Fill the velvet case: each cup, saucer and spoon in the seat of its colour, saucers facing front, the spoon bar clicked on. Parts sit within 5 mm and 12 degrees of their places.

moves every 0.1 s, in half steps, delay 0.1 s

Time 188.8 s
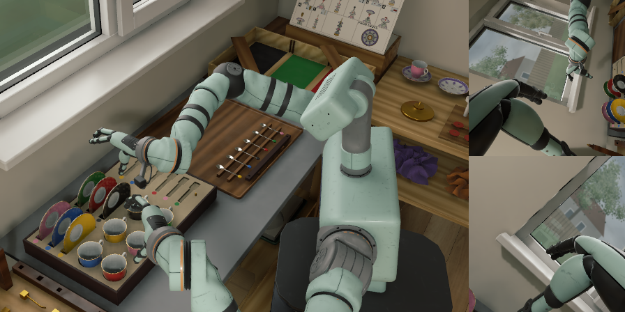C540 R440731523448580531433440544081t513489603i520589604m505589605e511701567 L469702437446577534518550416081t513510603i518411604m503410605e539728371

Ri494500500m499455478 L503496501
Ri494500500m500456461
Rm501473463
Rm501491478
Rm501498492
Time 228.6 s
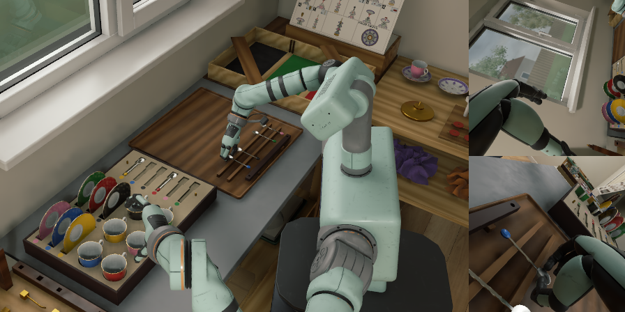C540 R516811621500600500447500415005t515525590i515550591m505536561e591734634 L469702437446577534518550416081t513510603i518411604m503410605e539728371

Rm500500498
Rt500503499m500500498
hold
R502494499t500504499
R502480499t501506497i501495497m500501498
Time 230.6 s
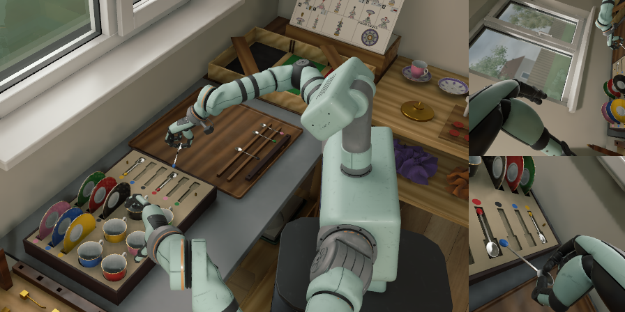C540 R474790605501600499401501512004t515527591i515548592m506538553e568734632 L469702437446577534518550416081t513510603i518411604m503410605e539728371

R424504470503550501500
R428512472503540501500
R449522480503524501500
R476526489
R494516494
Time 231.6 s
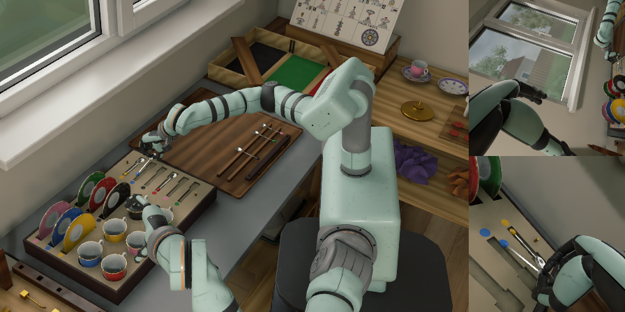C540 R456795598500600500411500545003t515527590i515548592m506538553e545748620 L469702437446577534518550416081t513510603i518411604m503410605e539728371

R502496499500488500500
R502496499500488500500
R502498499500490500500
R502504499500492500500
R502510499
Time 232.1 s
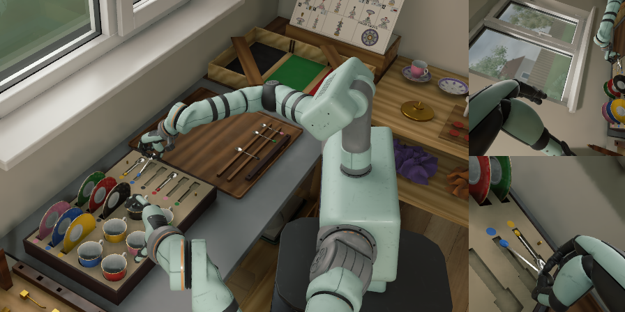C540 R456795598500600500407500536003t515527590i515548592m506538553e546747621 L469702437446577534518550416081t513510603i518411604m503410605e539728371

R502516499
R502518499
R502518499
R503518501
R503516501t500504499i501496498
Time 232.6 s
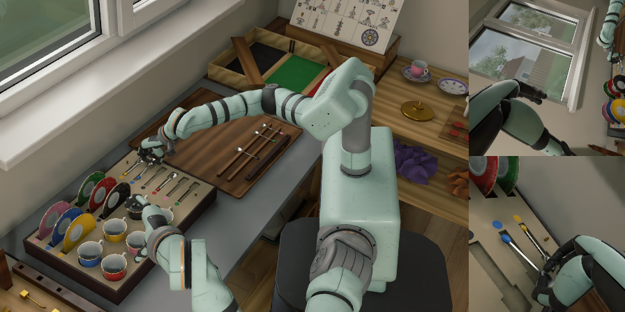C540 R456801598500600500406500535004t515527591i515548592m506538553e546750620 L469702437446577534518550416081t513510603i518411604m503410605e539728371

R503510501t500501499i500499499
Rt500499500i500501500
Ri500502500
Rt500498500i500502500
Rt500497500i500503500
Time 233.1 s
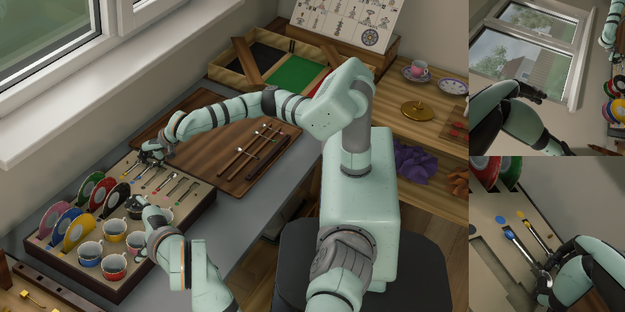C540 R456803598500600500406500535005t515526591i515549591m506538553e547751619 L469702437446577534518550416081t513510603i518411604m503410605e539728371

Rt500494501i499508500m500500501
Rt499493501i498511500m500499505
Rt499494501i498511500m500500505
Rt499495500i499505500m500500505
Ri500500501m500500505
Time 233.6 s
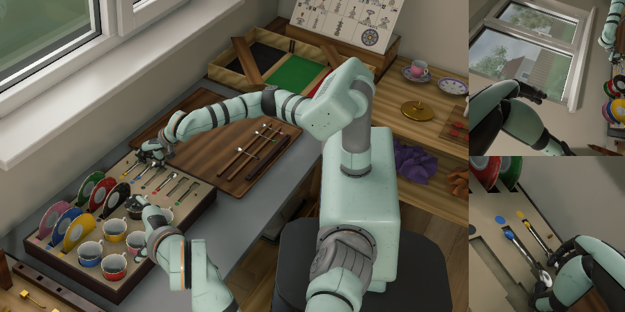C540 R456803598500600500406500535017t514519591i514560591m506537557e547751619 L469702437446577534518550416081t513510603i518411604m503410605e539728371

Rt500500499i500498500m500499505
Rt500503499
Rt501506499i501496499m500500499
Rt501508498i501494498m500500497
Rt500504499i500497499
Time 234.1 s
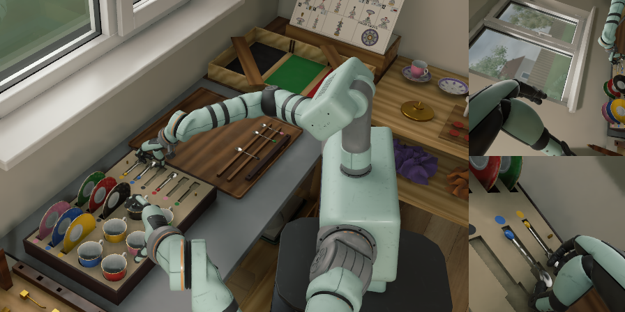C540 R456803598500600500406500535014t514521590i514558591m506536561e547751619 L469702437446577534518550416081t513510603i518411604m503410605e539728371

R504494502t500504499i500497499m500500497
R506490506500502500500t500503500i500497500m500500497
R506492506500506500500t500496501i500501501m500500503
R505498504500508500500t500497502
R505500504500508500500t500497501
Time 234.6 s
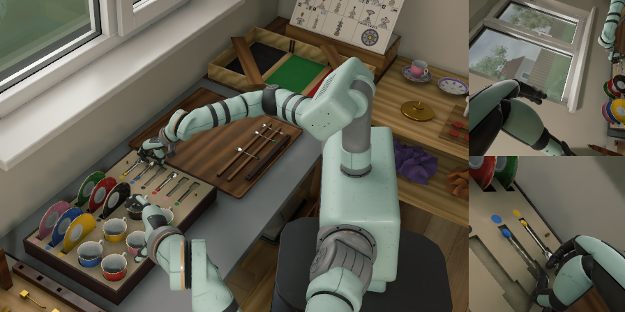C540 R457802599500600500407500538009t514524589i515554591m506536559e547751620 L469702437446577534518550416081t513510603i518411604m503410605e539728371

R504500502500508500500
hold
R503498501
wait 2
Rt500502500i500498500
Rt500505500i500496500
R503498501
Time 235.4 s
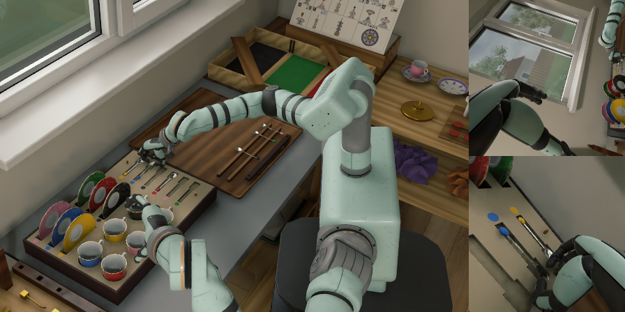C540 R457803599500600500409500542011t514523590i515556591m506536562e547751620 L469702437446577534518550416081t513510603i518411604m503410605e539728371

Ri500496500
Ri500496501
Rt500501500i500496501
Rt500501500i500495500
Rt500502500i501495500
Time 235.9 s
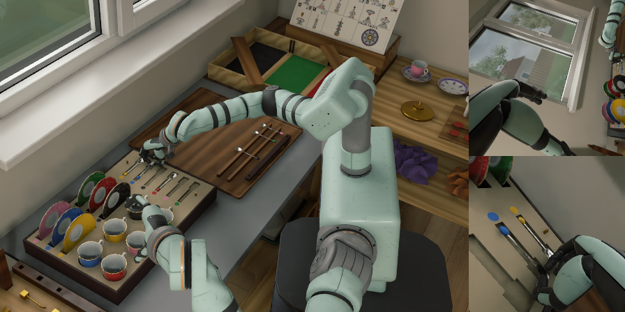C540 R457803599500600500409500542003t514528590i515550592m506536562e547751620 L469702437446577534518550416081t513510603i518411604m503410605e539728371

Rt500503500i501495500
Rt500499500i500495500
Rt500500499i500499499
Rt500501499i500499499m500500499
Rt500503499i500498499m500500498
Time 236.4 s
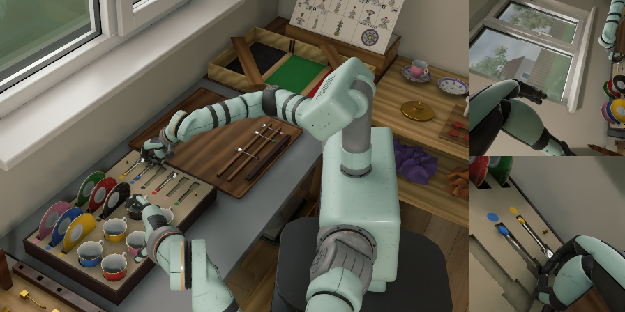C540 R457802599500600500409500542000t514528590i516544592m506536562e547751620 L469702437446577534518550416081t513510603i518411604m503410605e539728371

Rm500500497
hold
Rt501503499m500500498
Rm500500498
hold
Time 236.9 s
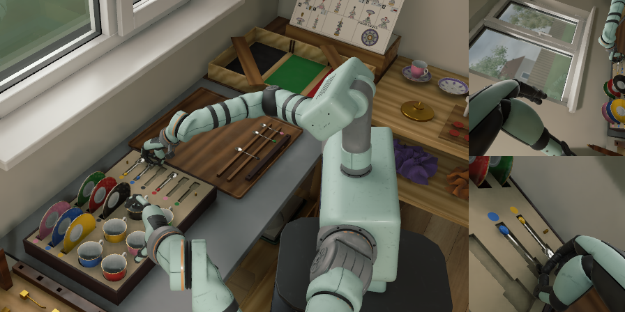C540 R457803599500600500409500542000t514530590i516543590m506536559e547751620 L469702437446577534518550416081t513510603i518411604m503410605e539728371

hold
R499498498
hold
R498498497
R498496497
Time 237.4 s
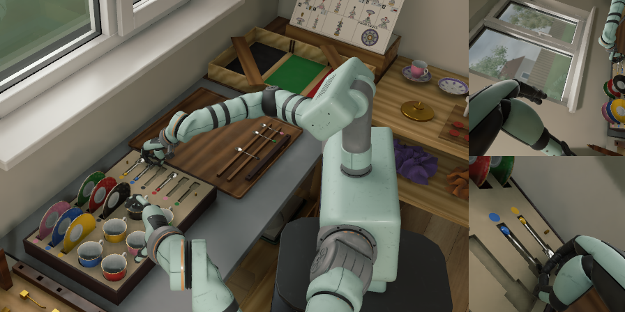C540 R457803599500600500409500542000t515530590i516542591m506536557e547751619 L469702437446577534518550416081t513510603i518411604m503410605e539728371

R499496498
hold
R501490502i500499500
R502488503
R504492502t500502500
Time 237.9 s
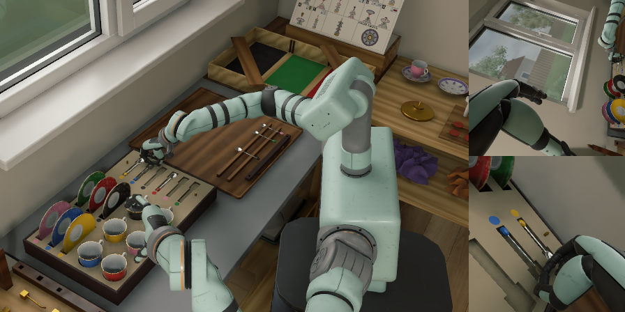C540 R457802598500600500409500542000t515532589i516542591m506536557e546751619 L469702437446577534518550416081t513510603i518411604m503410605e539728371

hold
Rt500502500
R508490502t500501500i500501500m500500501
R517480508500498500500t500495501i499507501m500500502
R531480516500488500500t500491501i499512501m499500504
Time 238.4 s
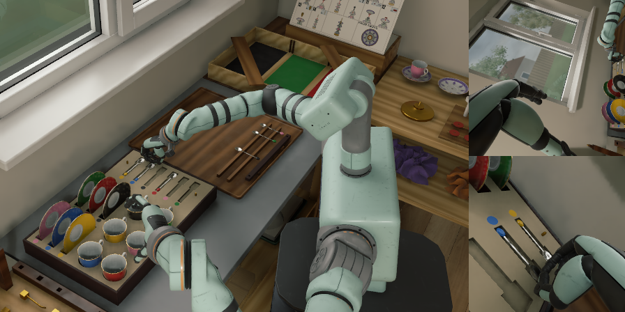C540 R458800599500600500409500541000t515532590i516543591m506536558e547750620 L469702437446577534518550416081t513510603i518411604m503410605e539728371

R544486522500474500500t500491501i499512500m499500504
R548492524500460500500t500494500i499508500m500500502
R546498521497450499500m500500502
R543500520497446499500
R542500521500444500500
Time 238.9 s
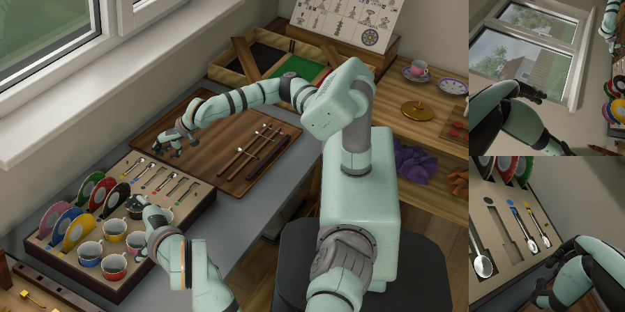C540 R469798605500600500400500509010t515523591i515556592m505536562e560744628 L469702437446577534518550416081t513510603i518411604m503410605e539728371

R543500523500444500500
R544500522497444499500
R543498520497444499500
R542498521500444500500
R543502523500444500500
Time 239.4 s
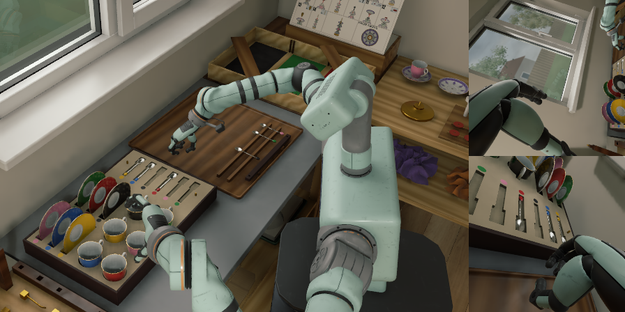C540 R480799610500600501410500457011t515523590i515556592m505536563e570737632 L469702437446577534518550416081t513510603i518411604m503410605e539728371

R543502520499444498500
R542500518497446499500
R543500520497450499500
R554502525500462500500
R567504531500476500500
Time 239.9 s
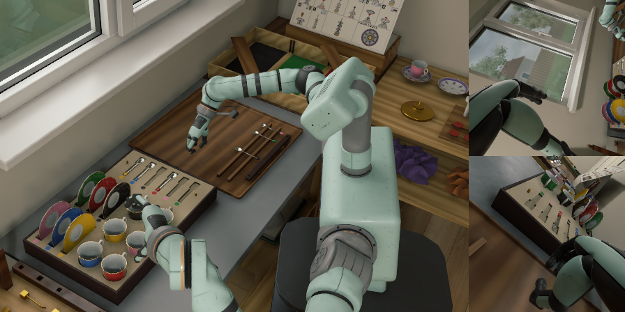C540 R492800616499600500440499420011t515523590i515556592m505536563e574739632 L469702437446577534518550416081t513510603i518411604m503410605e539728371

R584504539499486498500
R597504545
R597506545
R588508542e560474498
R570508532e546498497
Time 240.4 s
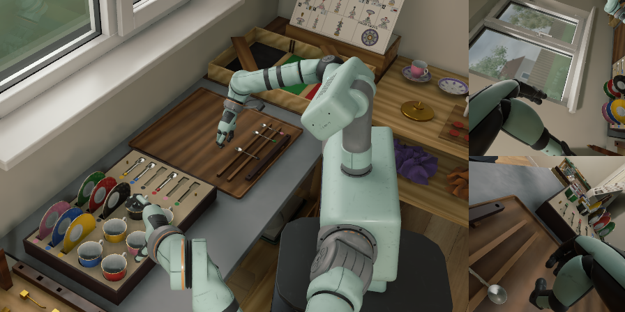C540 R515802628499600500448499415011t515523590i515556592m505536563e589731634 L469702437446577534518550416081t513510603i518411604m503410605e539728371

R550508523e536514497
R526506512e519518497
R509502504
hold
hold
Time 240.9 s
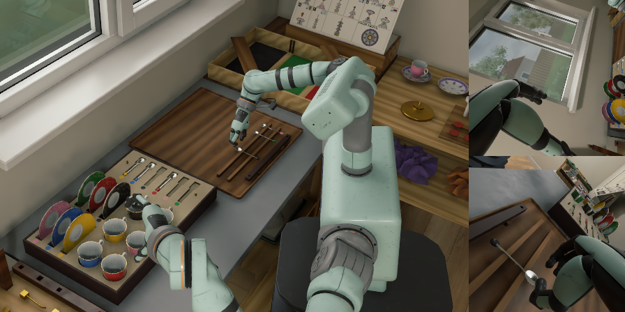C540 R523804633500600499448499415011t515523590i515556592m505536563e597732634 L469702437446577534518550416081t513510603i518411604m503410605e539728371

R503506498
R503516498
R501518497
R501518497
R502518496
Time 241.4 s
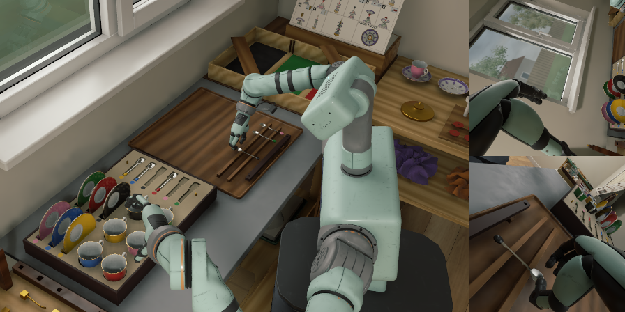C540 R523808632500600499447500415011t515523590i515556592m505536563e597735633 L469702437446577534518550416081t513510603i518411604m503410605e539728371

R501514497
R502506499
hold
R502498499
hold
Rt500503500i500497500
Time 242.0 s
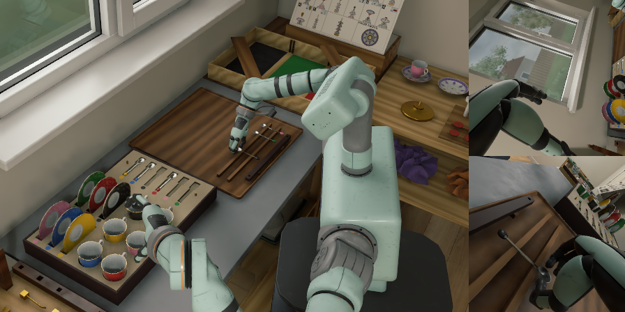C540 R523811632500600500448500415011t515523590i515556592m505536563e596738633 L469702437446577534518550416081t513510603i518411604m503410605e539728371

Rt500505500i501495500
R500498500
Ri501495500
Rt500497500i500499500
Rt500499499i500498499m500500498
hold
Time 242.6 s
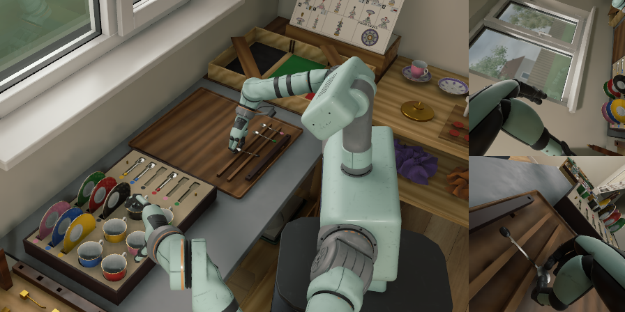C540 R523811632500600499447500415005t515526591i515551592m505536563e596738633 L469702437446577534518550416081t513510603i518411604m503410605e539728371

Rt500502499i500498499m500500497
Ri500498499m500500497
Rm500500498
Rt500501500i500499500m500500501
Rt500499500i500501500
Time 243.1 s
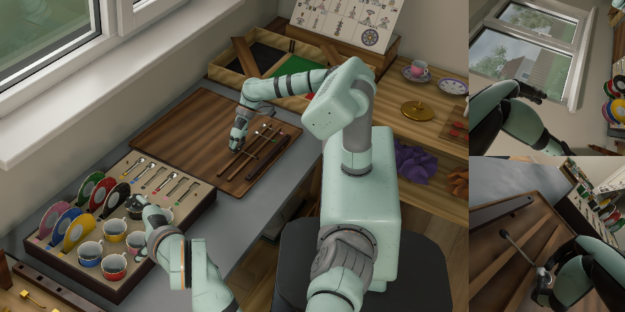C540 R523811632500600500447500415005t515526590i515550591m505536559e596738633 L469702437446577534518550416081t513510603i518411604m503410605e539728371

Rt500498500i500502500
Rt500497500i500503500
Ri500503500
Rt500499500i500504500m500500501
Ri499503500
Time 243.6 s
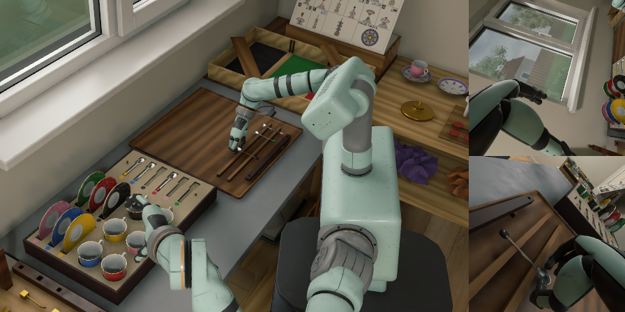C540 R523811632500600500447500415009t515523590i515552591m505536560e596738633 L469702437446577534518550416081t513510603i518411604m503410605e539728371

Rt500501500m500500502
R502494499
Rt500502500i500498500
Rt500505500i500496500
hold
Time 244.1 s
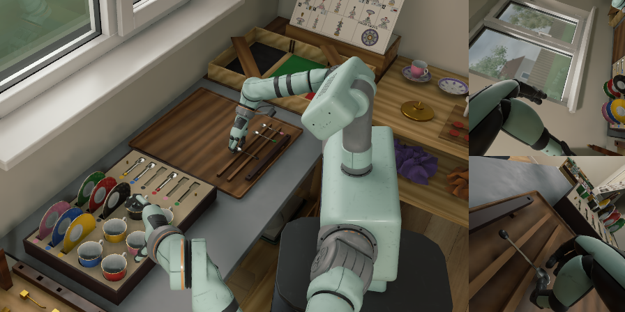C540 R523811632500600500447500415009t515524590i514555591m505536562e596738633 L469702437446577534518550416081t513510603i518411604m503410605e539728371

Ri500496500
Ri500495500
Rt500498499i500499499
R503496501t500499499i500499499m500500498
Rt500502499i500497499m500500497
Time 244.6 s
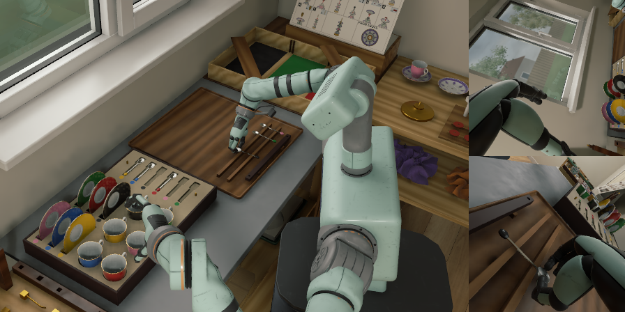C540 R523811632500600500447500415004t514527591i515551592m505536562e596738633 L469702437446577534518550416081t513510603i518411604m503410605e539728371

hold
Rm500500498
Rm500500498
Rt500503501i500496501m500500503
Rt500504501
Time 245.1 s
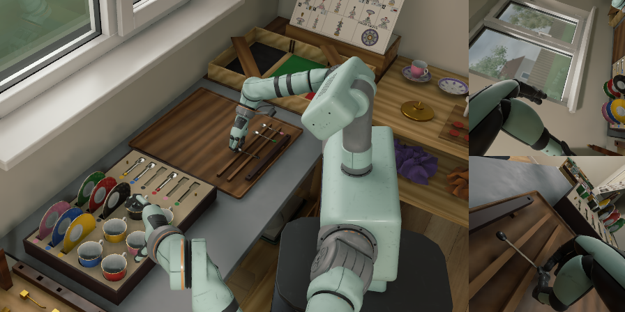C540 R523810632500600500447500415001t515529590i515548591m505536559e596738633 L469702437446577534518550416081t513510603i518411604m503410605e539728371

Ri500495500
Rt500500499i500499499m500501501
Rt501501498i501499498m500501499
Rm500500498
Rt500503499i500498499m500500497
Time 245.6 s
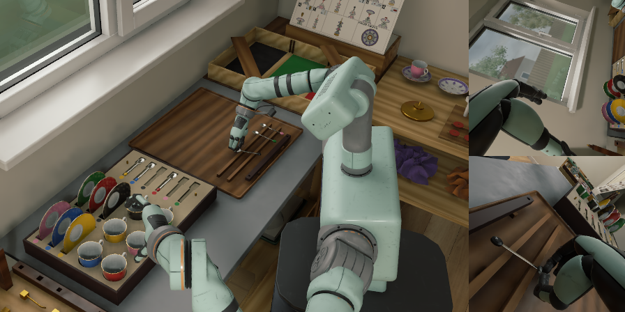C540 R523810632500600500447500415000t514531590i516545591m505536562e596738633 L469702437446577534518550416081t513510603i518411604m503410605e539728371

Rt500502500i500498500
R502492499t500500501i500500501m500500502
R502486499t500499501i500499501m500500502
R502482499t500497501i500502501
R502480499t500494501i499507501m500500502
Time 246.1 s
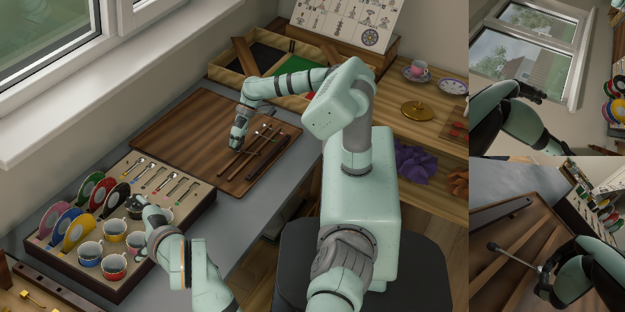C540 R523809632500600500447500415000t515532590i516544591m505536561e596737633 L469702437446577534518550416081t513510603i518411604m503410605e539728371

R501480497t499491501i498512500
R502484499i498511500m500500501
R502490499t500495500
R502494499t500498499
hold
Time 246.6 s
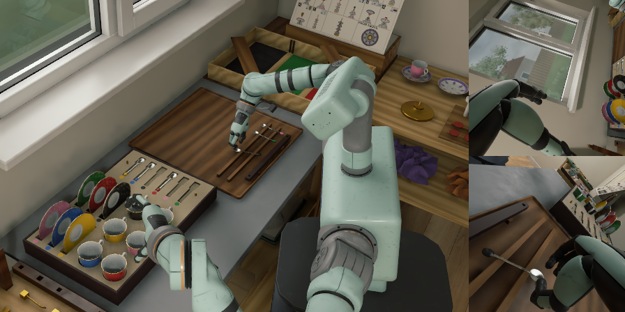C540 R523806632500600500448500415010t514523591i514556592m505536563e597734633 L469702437446577534518550416081t513510603i518411604m503410605e539728371

hold
R502494499500492500500
R501490497500484500500
R501490497500474500500
R501492497500468500500
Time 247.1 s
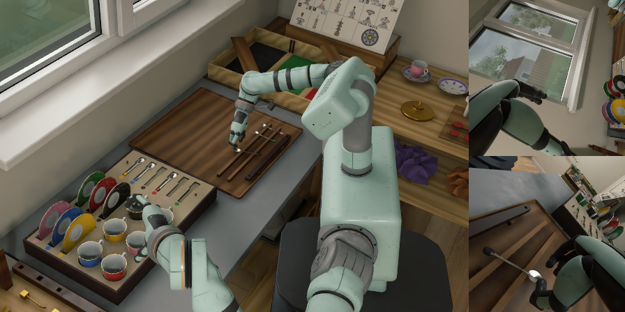C540 R523805632500600500455500411011t514523590i514557592m505536562e596735634 L469702437446577534518550416081t513510603i518411604m503410605e539728371

R498490497501468502500
R500492496501472502500
R500494496502482499500
R500498496
R501498497500498500500
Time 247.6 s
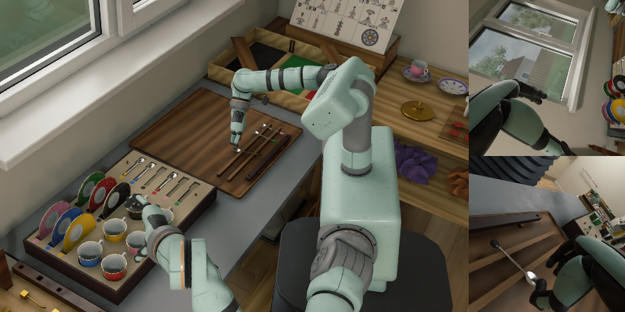C540 R522804631500600500477500403011t514523590i514557592m505536562e591738634 L469702437446577534518550416081t513510603i518411604m503410605e539728371

hold
R502498499
hold
R502498499
R502506499
R502514499
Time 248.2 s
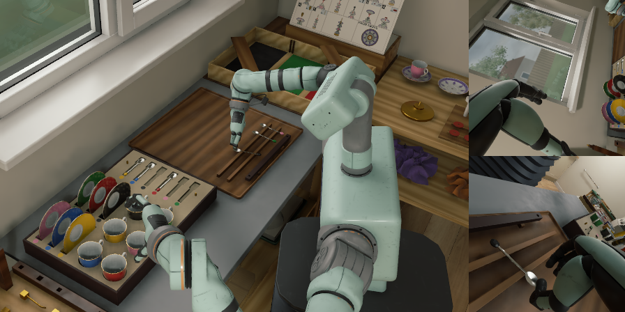C540 R522804631500600500478500403011t514523590i514557592m505536562e590738634 L469702437446577534518550416081t513510603i518411604m503410605e539728371

R502518499
R502520499
R502518499
R502514499
hold
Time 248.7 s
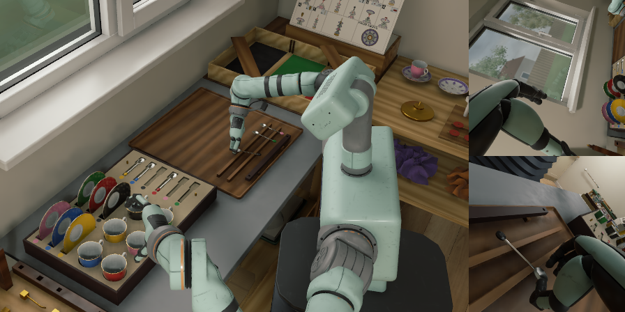C540 R522810631500600500478500403011t514523590i514557592m505536562e589742633 L469702437446577534518550416081t513510603i518411604m503410605e539728371

R502500499
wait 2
Rt500502500i500497500
R502496499t501505500i501495500
Ri501495500
Ri501495500
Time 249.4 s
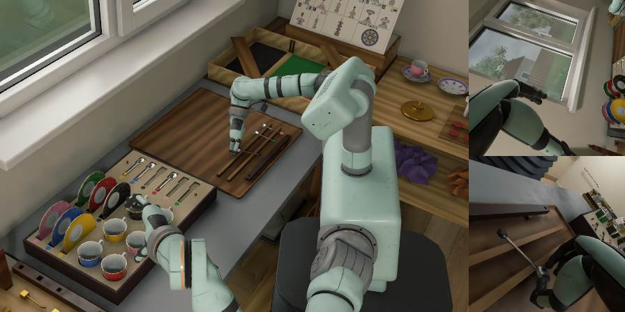C540 R522811631500600500478500403007t514525590i515553592m505536562e589743633 L469702437446577534518550416081t513510603i518411604m503410605e539728371

Ri500495500
Rt499496500i500495500
Rt500498500i500498499
Rt500501499m500500498
Rt500503499i500498498m500500497
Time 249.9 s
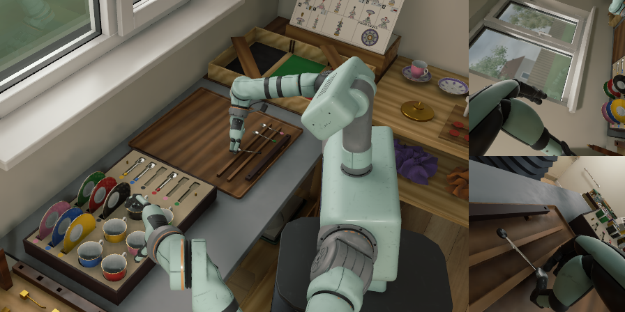C540 R522811631500600500478500403006t515524591i515549592m505536562e589743633 L469702437446577534518550416081t513510603i518411604m503410605e539728371

hold
R502496499m500500497
hold
hold
R502478499
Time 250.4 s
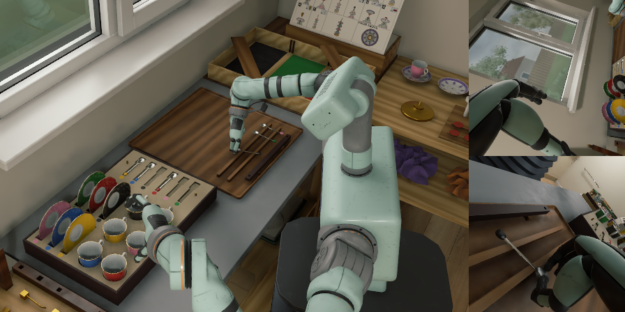C540 R522811631500600500478500403005t515525591i515549592m506536558e589743633 L469702437446577534518550416081t513510603i518411604m503410605e539728371

R500458500m500500499
R494440494500508500500t500503499
R485430488500520500500
R472436478500534500500i500497499m500501499
R458450470498546501500t501504498i501496498m500501498
